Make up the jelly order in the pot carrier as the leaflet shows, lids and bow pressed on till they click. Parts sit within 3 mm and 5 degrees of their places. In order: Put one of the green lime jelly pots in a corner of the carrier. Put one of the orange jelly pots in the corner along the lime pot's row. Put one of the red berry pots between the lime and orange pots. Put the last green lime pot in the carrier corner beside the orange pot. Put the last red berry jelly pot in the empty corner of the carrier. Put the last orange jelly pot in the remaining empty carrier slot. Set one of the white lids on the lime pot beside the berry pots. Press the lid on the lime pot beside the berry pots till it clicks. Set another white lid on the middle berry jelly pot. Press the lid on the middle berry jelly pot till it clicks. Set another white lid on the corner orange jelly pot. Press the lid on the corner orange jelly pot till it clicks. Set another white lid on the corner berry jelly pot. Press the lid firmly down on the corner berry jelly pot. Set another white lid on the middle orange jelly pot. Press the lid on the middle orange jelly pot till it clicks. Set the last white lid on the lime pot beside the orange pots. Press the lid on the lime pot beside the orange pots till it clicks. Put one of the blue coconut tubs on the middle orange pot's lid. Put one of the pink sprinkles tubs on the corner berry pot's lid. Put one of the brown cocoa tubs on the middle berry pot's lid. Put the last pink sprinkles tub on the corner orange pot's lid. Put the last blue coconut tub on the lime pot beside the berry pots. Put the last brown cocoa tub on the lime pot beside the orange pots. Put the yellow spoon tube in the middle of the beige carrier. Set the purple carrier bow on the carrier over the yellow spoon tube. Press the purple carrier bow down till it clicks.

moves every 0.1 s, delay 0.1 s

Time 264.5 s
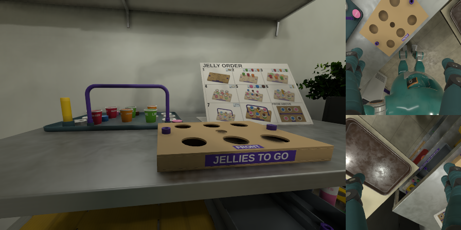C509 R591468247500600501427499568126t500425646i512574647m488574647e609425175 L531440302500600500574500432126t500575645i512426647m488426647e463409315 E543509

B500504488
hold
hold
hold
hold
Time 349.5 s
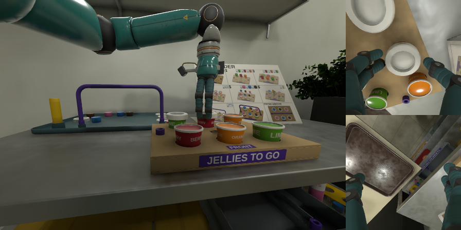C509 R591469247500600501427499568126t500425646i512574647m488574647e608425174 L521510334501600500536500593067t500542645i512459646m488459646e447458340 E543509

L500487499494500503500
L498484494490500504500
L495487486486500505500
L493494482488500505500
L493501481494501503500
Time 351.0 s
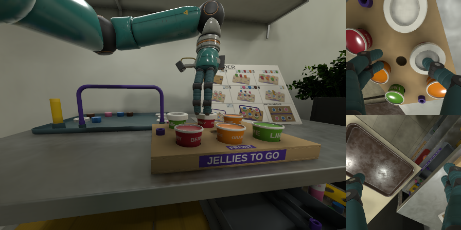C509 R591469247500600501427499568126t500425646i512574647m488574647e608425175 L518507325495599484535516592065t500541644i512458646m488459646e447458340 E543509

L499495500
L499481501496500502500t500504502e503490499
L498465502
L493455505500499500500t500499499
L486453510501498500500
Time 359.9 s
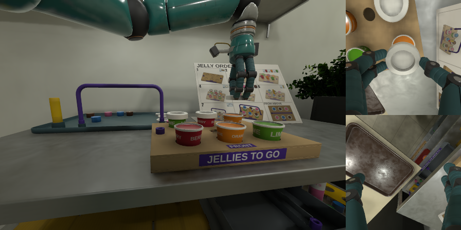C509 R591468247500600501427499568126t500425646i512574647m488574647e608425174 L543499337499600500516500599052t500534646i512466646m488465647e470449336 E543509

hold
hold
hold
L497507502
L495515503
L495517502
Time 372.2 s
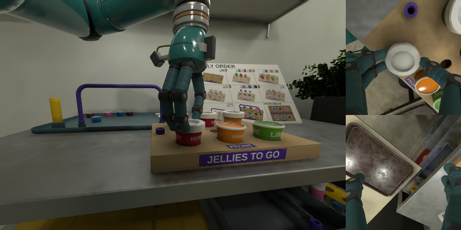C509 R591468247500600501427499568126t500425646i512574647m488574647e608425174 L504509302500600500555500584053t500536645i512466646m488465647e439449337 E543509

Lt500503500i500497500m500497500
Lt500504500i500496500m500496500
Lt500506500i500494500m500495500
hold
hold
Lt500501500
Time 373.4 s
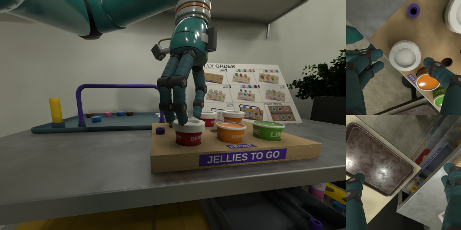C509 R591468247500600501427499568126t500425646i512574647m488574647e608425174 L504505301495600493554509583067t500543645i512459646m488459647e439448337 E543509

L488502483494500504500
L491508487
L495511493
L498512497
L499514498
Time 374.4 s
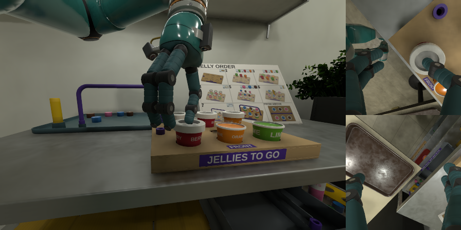C509 R591469247500600501427499568126t500425646i512574647m488574647e608425175 L499507294492599487553516583064t500540644i512459646m488459647e439449337 E543509

L498507498t500505503
L499495499t500505503
L500481504t500505503
L500467510498499501500t500502501e495487495
L499462521500498500500t500498499e489484493
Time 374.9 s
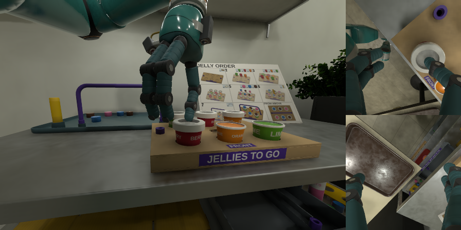C509 R591468247500600501427499568126t500425646i512574647m488574647e608425174 L499503294490598484554519582069t500545647i512459646m488459647e438448337 E543509

L498465534501498500500
L496472544501498500500
L495480550502498499500t500499499
L494486552503498499500
L493489552503497499500
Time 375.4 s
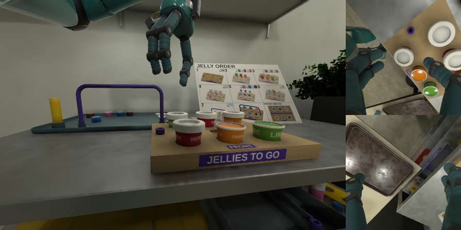C509 R591468247500600501427499568126t500425646i512574647m488574647e608425174 L497486313492599485550517585067t500543646i512459646m488459647e430444333 E543509

L493490554503497499500
L493491554503498499500
L493492554503498499500
L493493554504497500500
L493494554504497500500
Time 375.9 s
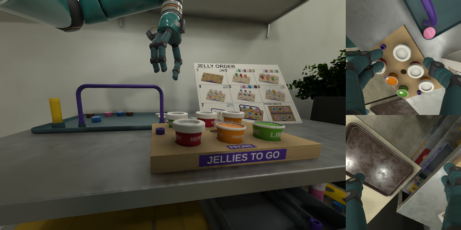C509 R591468247500600501427499568126t500425646i512574647m488574647e608425174 L493481342494599488547513587067t500543645i512459646m488459647e428445333 E543509

L493494554503498499500
L493496554503498499500e515498504
L493500555504498499500
L493508553504498499500
L494518550504497499500
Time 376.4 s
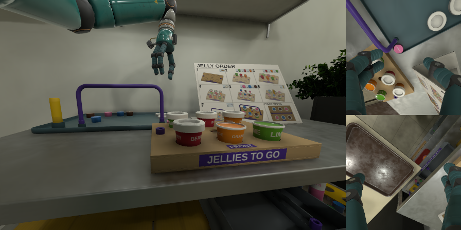C509 R591468247500600501427499568126t500425646i512574647m488574647e608425174 L489478371497600492543509590067t500543645i512459646m488459647e434445335 E543509

L495529544504497499500
L496539537504498499500
L497547528504498500500
L499552519503498499500
L500550511503498499500
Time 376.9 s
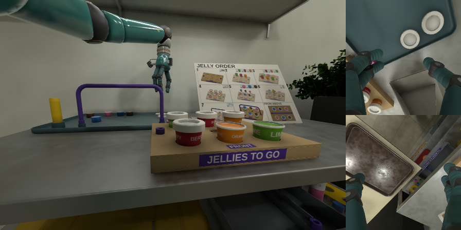C509 R591468247500600501427499568126t500425646i512574647m488574647e608425174 L486494393499600496539504592067t500543645i512459646m488459647e441452338 E543509

L500544505503498499500
L500530501502498499500
L500513500
hold
L500500500
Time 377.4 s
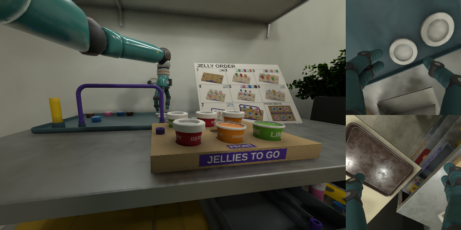C509 R591468247500600501427499568126t500425646i512574647m488574647e608425174 L486513396500600500536500593067t500543645i512459646m488459647e438459339 E543509

hold
L500506500
L500517500
L501522500
L501520500
L500513500
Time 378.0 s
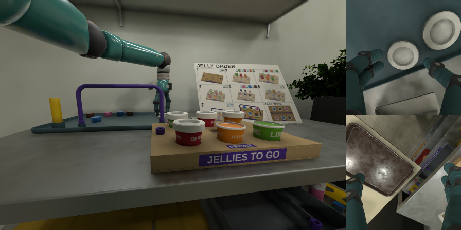C509 R591468247500600501427499568126t500425646i512574647m488574647e608425174 L486519396500600500536500593067t500543645i512459646m488459647e438461339 E543509

L499506500
L500501500
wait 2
Lt500495500i500505500m500505500
hold
Lt500495500i500505500m500505500
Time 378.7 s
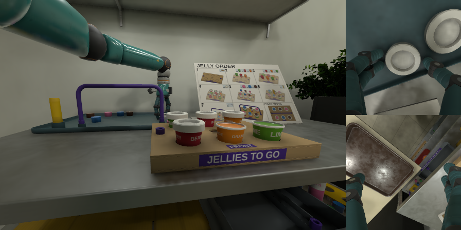C509 R591468247500600501427499568126t500425646i512574647m488574647e608425174 L486522396500600500536500593062t500540645i512461646m488461647e438462339 E543509

Lt500495500i500505500m500505500
Lt500495500i500505500m500505500
Lt500499500i500505500m500505500
Lt500497500i500502500m500502500
Lt500491498i500505499m500505499
Lt500485497i500508499m500509498
Li500509498m500510498
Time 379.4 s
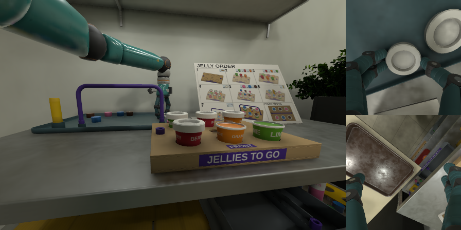C509 R591468247500600501427499568126t500425646i512574647m488574647e608425174 L486522396500600500536500593053t500536645i512466647m488466647e438462339 E543509

L500493500t500485497i500511498m500511498
L500481499t500486497
L503468495
L509459488e499481498
L515460478
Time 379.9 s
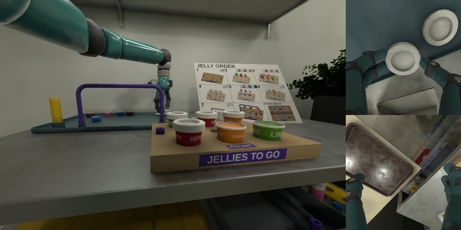C509 R591468247500600501427499568126t500425646i512574647m488574647e608425174 L487512394500600500536500593052t500535645i512466646m488466647e438459339 E543509

L521469468
L525480461
L527487457
L525492455
L524493453
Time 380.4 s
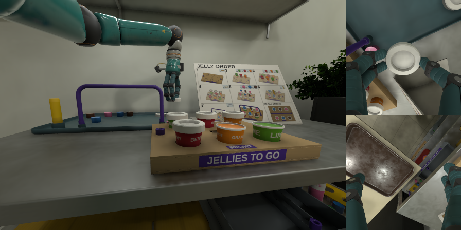C509 R591469247500600501427499568126t500425646i512574647m488574647e608425174 L499500375500600500536500593052t500535645i512466646m488466647e436453337 E543509

L522494453
L521495452
L520495451e507494500
L520495451e510492500
L519496451e513495501
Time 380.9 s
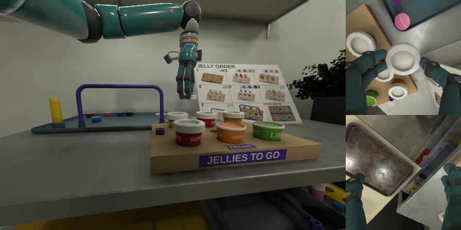C509 R591469247500600501427499568126t500425646i512574647m488574647e608425174 L511497349500600501536499593052t500535645i512466646m488466647e438451337 E543509

L518496451
L518496451
L518498451
L518500450
L518503450
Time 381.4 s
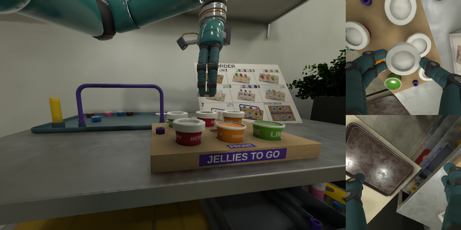C509 R591468247500600501427499568126t500425646i512574647m488574647e608425174 L521495322500600501536499593052t500535645i512466646m488466647e448448338 E543509

L515508457
L511515468
L507515480
L503508492
hold
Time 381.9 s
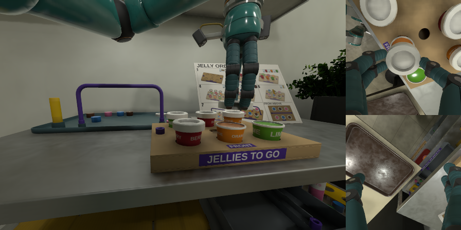C509 R591468247500600501427499568126t500425646i512574647m488574647e608425174 L527500305500600501536499593052t500535645i512466646m488466647e461450338 E543509

hold
L497507501
L495515502e494503501
L496518502
L498516501
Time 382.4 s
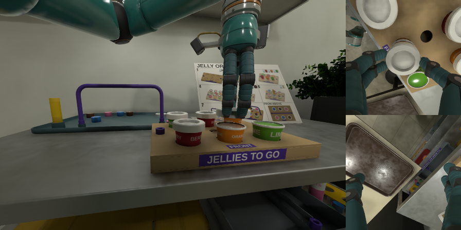C509 R591468247500600501427499568126t500425646i512574647m488574647e608425174 L526505305500600500536500593052t500535645i512466646m488466647e460451338 E543509

L499513500
L500509500
L500505500
hold
hold
Lt500493499i500506499m500506499
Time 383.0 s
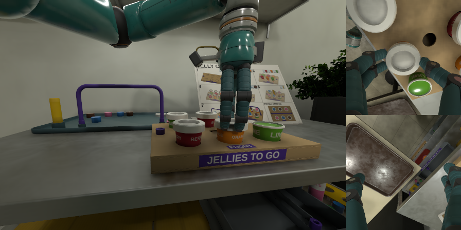C509 R591469247500600501427499568126t500425646i512574647m488574647e608425174 L525509305500600500536500593052t500535645i512466646m488466647e459453339 E543509

Lt500501500i500501500m500501500
Lt500502500i500499500m500498500
Lt500502500i500497500m500497500
Lt500503500i500496500m500496500
Lt500506500i500494500m500494500
Lt500505500
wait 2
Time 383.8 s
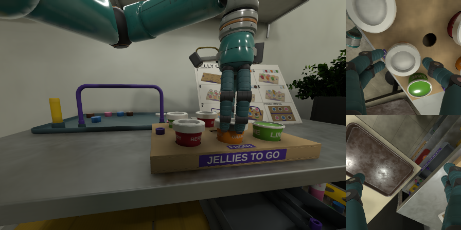C509 R591469247500600501427499568126t500425646i512574647m488574647e608425174 L525510305500600500536500593065t500542645i512460646m488460647e459453339 E543509

hold
L500495500498500501500
L500486499494500502500
L498483494490500504500
L494486486486500505500
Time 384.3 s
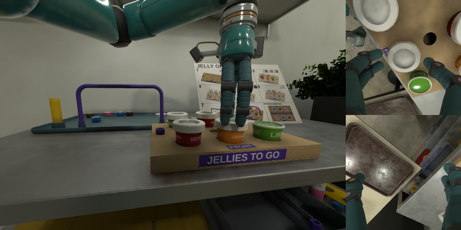C509 R591469247500600501427499568126t500425646i512574647m488574647e608425174 L525506305498600494536506593067t500543645i512459646m488459647e459453339 E543509

L492494482487500505500
L493502482
L495507485
L497511492
L499513497
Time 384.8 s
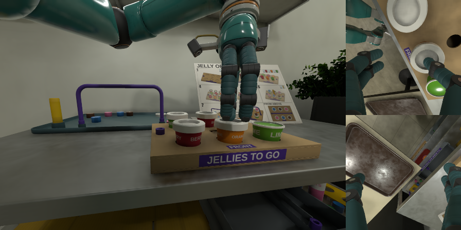C509 R591469247500600501427499568126t500425646i512574647m488574647e608425174 L522505296493598481535520591067t500543645i512459646m488459647e459454339 E543509

L499514499
L499515498t500501501
hold
Lt500503502
hold
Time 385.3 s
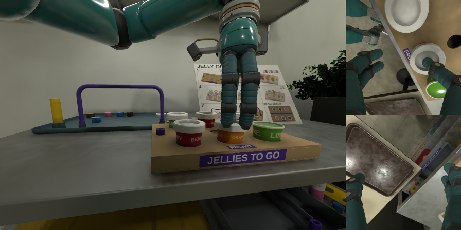C509 R591469247500600501427499568126t500425646i512574647m488574647e608425174 L522507296495599484535517592065t500540644i512459646m488459647e459454339 E543509

Lt500504503
L499506499
L499495499t500505503
L494485499
L484476499t500502500
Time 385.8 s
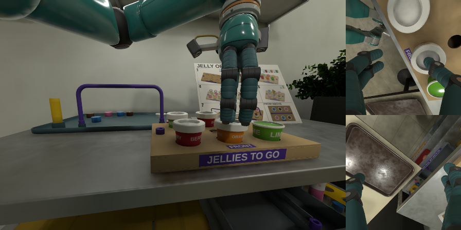C509 R591469247500600501427499568126t500425646i512574647m488574647e608425174 L521505296493598483535519592069t500544647i512459646m488459647e459454339 E543509

L471479497t500498499e471486498
L460489494e460488497
L459500494t500498499
L467508495499501501500
L480510497
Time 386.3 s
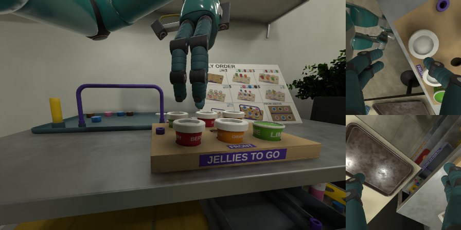C509 R591468247500600501427499568126t500425646i512574647m488574647e608425174 L504499293493598481535520591067t500543646i512459646m488459647e444448338 E543509

L492506499
hold
hold
hold
L500506500
L501512500
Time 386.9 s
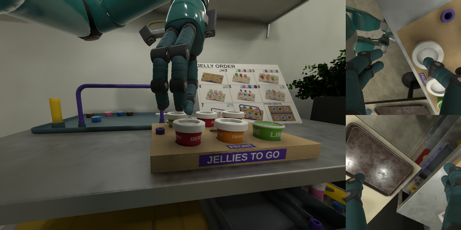C509 R591468247500600501427499568126t500425646i512574647m488574647e608425174 L501501293492598480536521591067t500543646i512459646m488459647e438449337 E543509

L500515499
L500516499
L499516499
L499518498
L498518497t500503501
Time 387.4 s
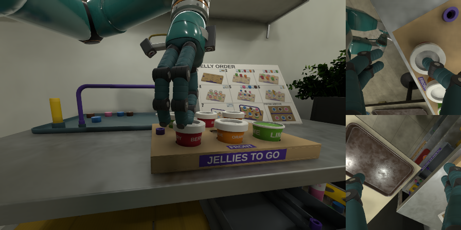C509 R591468247500600501427499568126t500425646i512574647m488574647e608425174 L501506293494598483536519592064t500540644i512459646m488459647e439451338 E543509

L498517497496500502500t500505502
L501500501499500500500t500504503i500502500m500501500
Lt500505504
hold
Lt500500501m500501500
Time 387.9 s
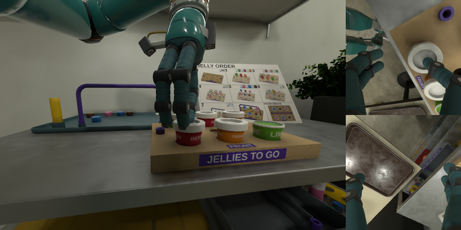C509 R591468247500600501427499568126t500425646i512574647m488574647e608425174 L502506294496599487536514592065t500542645i512460646m488459647e439451337 E543509

hold
L499502500
L499501500t500499500
L499500500
L499499500498500501500
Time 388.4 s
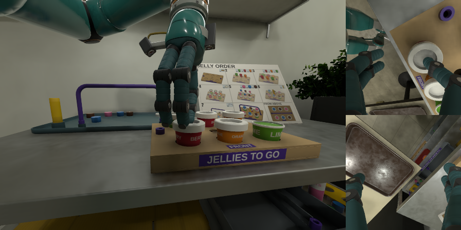C509 R591468247500600501427499568126t500425646i512574647m488574647e608425174 L501506294495599485536516592065t500542646i512460646m488460647e439451337 E543509

L499496499496500502500t500498500
L498492497495500503500
L499488497496500502500t500499499
L500487499
L500491500
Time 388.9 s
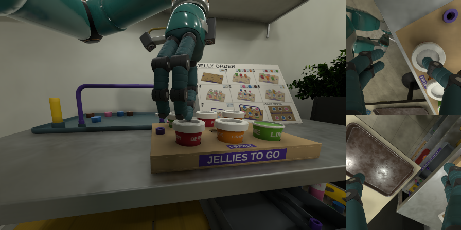C509 R591468247500600501427499568126t500425646i512574647m488574647e608425174 L501503293492598479535522591063t500540646i512460646m488460647e439450337 E543509

Lt500501500
hold
hold
L504500510506500498500t500502500i500498500m500499500
L507500520512500496500
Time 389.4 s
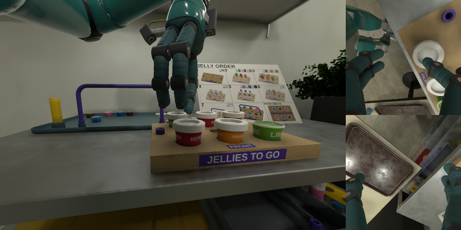C509 R591468247500600501427499568126t500425646i512574647m488574647e608425174 L501501293492598480535522591064t500541645i512460646m488460647e438450337 E543509

L508504521514500495500
L507510518513500495500
L504515510508500497500
L501517503503500499500
L500515500
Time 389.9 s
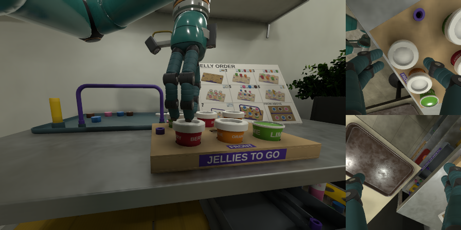C509 R591468247500600501427499568126t500425646i512574647m488574647e608425174 L504505302499600499536501593067t500542645i512459646m488459647e439450337 E543509

L500511500
L500506500
hold
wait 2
Lt500495500i500505500m500505500
hold
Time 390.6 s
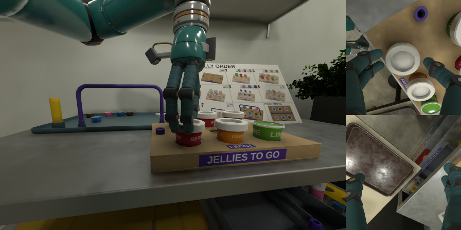C509 R591468247500600501427499568126t500425646i512574647m488574647e608425174 L504509302499600500536500593066t500542645i512459646m488459647e439452338 E543509

Lt500495500i500505500m500505500
Lt500495500i500505500m500505500
Lt500495500i500505500m500505500
Lt500495500i500505500m500501500
Lt500498500i500501500m500502500
Lt500493499i500505499m500506499
Lt500488497i500509498m500510498
Lt500486497i500510498m500512498
L500495500t500486497i500511498m500512498
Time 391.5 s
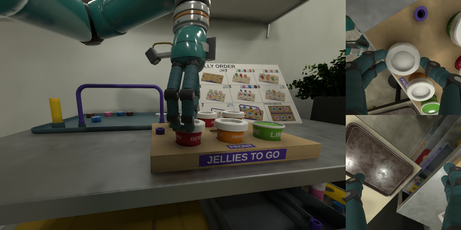C509 R591468247500600501427499568126t500425646i512574647m488574647e608425174 L504509302499600500536500593053t500535645i512466646m488465647e439452338 E543509

L500487500
L502481499e501489498
L505479498
L506484498
hold
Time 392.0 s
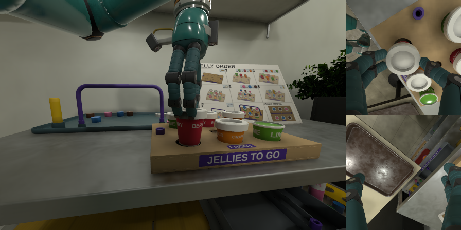C509 R591468247500600501427499568126t500425646i512574647m488574647e608425174 L505502302500600500536500593052t500535645i512466646m488465647e440449337 E543509

L501498500
hold
hold
hold
Rt500508500i500492500m500492500 L500492500
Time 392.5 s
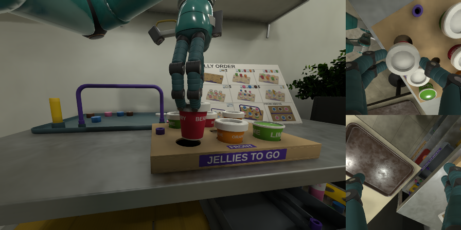C509 R591469247500600501427499568126t500425646i512574647m488574647e608425174 L506500301499600500536500593052t500535645i512466646m488465647e441448337 E543509

R500501501501500500500t500512500i500488500m500488500 L501483500
R499507505505497498500t500511500i500489500m500489500 L505476501500498500500
R499513509509495497500t500509499i500490499m500490499 L511475501500496500500
R499518513512493496500t500507500i500489500m500489500 L525482503500495500500
R498521516515492495500t500506500i500489500m500489500 L537492505500495500500
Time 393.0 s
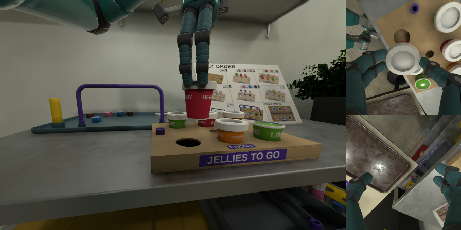C509 R591472250503599510424496564101t500440646i512558647m488558647e609426173 L510490302500600500532500595052t500535645i512466646m488465647e444445337 E543509

R498523517516491494500t500506500i500488500m500488500 L543499507500494500500
R499523517516491494500t500507500i500489500m500489500 L544500506501494500500
R498523517516491494500t500507500i500496500m500496500 L544501506501494500500
R498523517517491495500t500508500i500496500m500496500 L544500506500494500500e537499494
R498523517517491495500t500508500 L544501506500493500500e535498492
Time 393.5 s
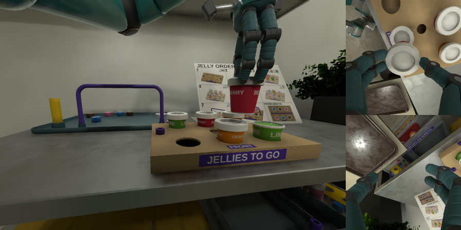C509 R590485260509592539413488548078t500449646i512544647m488544647e611432167 L533490306499600500522500598052t500535645i512466646m488465647e465446336 E543509

R499523517516492494500t500505500i500492499m500492499 L544500506501494499500
R499524517516492494500t500500499i500499500m500499500 L544501507501494499500
R499523518516491495500t500500499i500499500m500499500 L544500507500494499500
R499523517516491495500t500502500i500503500m500503500 L544501506500494499500
R499523517517491494500 L544500506501494499500
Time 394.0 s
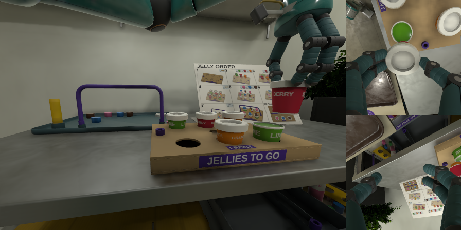C509 R589497270509575565405486529069t500455645i512540647m488540647e613440164 L557490309499600499510501599052t500535645i512466646m488465647e485446330 E543509

R499522518517491494500 L544501506501494499500
R499522520517492494500 L544505506501494500500
R500521521516492494500 L541513506500494500500
R500519522516491494500 L536520505500494499500
R500517524517491494500 L525529504501494499500
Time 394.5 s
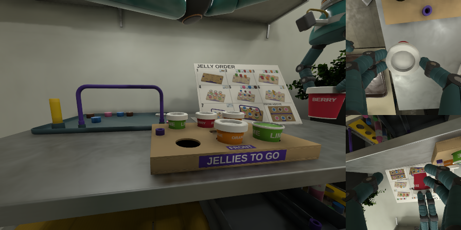C509 R588508280504551586401491509068t500457646i512542646m488542646e617453166 L580494312498600499498501600052t500535645i512466646m488465647e506448318 E543509

R499516525516491495500 L515533503501494499500
R499514525515492495500e504538511 L507532502
R499512524512494496500e502536512 L502526501
R499509521507497497500e501527513 L500519500
R500505516e500514513 L499513500
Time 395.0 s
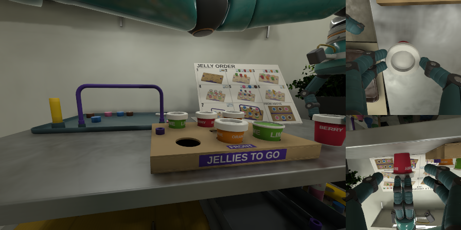C509 R587516293494529596400499494068t500457646i512542646m488542646e620472172 L586509313499600500492500600052t500535645i512466646m488466647e512456314 E543509

R500502509e500505509 L499507499
Re500502503
hold
hold
R501504508
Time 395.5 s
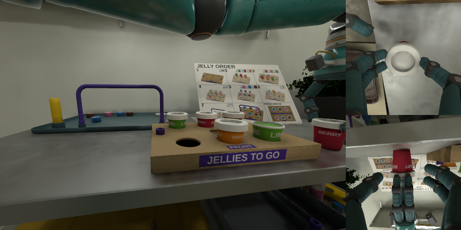C509 R587517297494528596400500494068t500457646i512542646m488542646e620476176 L586511313500600500492500600051t500535645i512467646m488466646e512458315 E543509

R501507515
R501508519
R501508520
R500508521
R500506520
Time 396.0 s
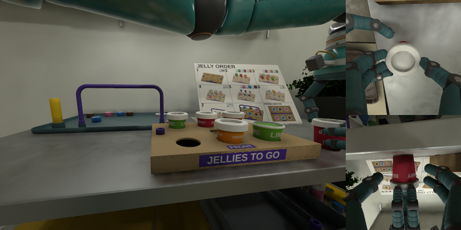C509 R587520305494528596400500494068t500457646i512542646m488542646e620480183 L586511313500600500492500600051t500535645i512467646m488466646e512458315 E543509

R500505517
R499504513
R499502507
hold
hold
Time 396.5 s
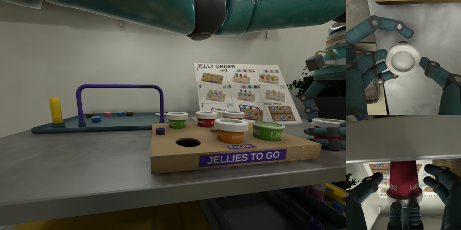C509 R587522312494528596400500494068t500457646i512542646m488542646e618483190 L586511313500600500492500600051t500535645i512467646m488466646e512458315 E543509

Rt500504500i500496500m500496500
Rt500505500i500495500m500495500
Rt500505500i500495500m500495500
Rt500505500i500495500m500495500
Rt500505500i500495500m500495500
Rt500505500i500495500m500495500
Rt500505500i500495500m500495500
